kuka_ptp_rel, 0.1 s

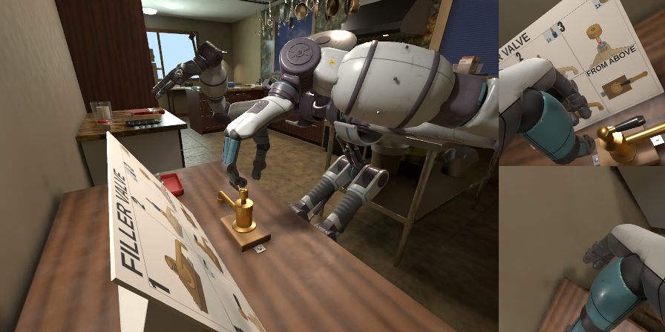R joints 105 53 -29 123 58 -95 139, 752 -231 333, 62 69 -36, 54 -72 -44, 119, tips 21 -14 152, 30 130 154, 6 130 155. L joints 146 73 -91 122 70 -83 59, 690 356 167, 4 2 -100, -98 -18 -5, 25, tips 22 -35 153, 33 -80 154, 9 -81 155. Torso joints 274. Camera 886 757 375, -41 -82 -39, -89 45 -1

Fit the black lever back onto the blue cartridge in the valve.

R: PTP_REL {A1 -0.08, A2 0.06, A3 0.05, A4 -0.04, A5 0.03, A6 0.08, A7 -0.05}
L: PTP_REL {A1 0.01, A2 2.45, A3 0.79, A4 1.26, A5 -2.52, A6 1.09, A7 -1.45}
L: GRIP(45.1)
L: SET_thumb({thumb_x 0.0, thumb_y 3.4, thumb_z 0.0})
L: SET_index({index_x 0.0, index_y -3.8, index_z 0.0})
L: SET_middle({middle_x 0.0, middle_y -3.9, middle_z 0.0})
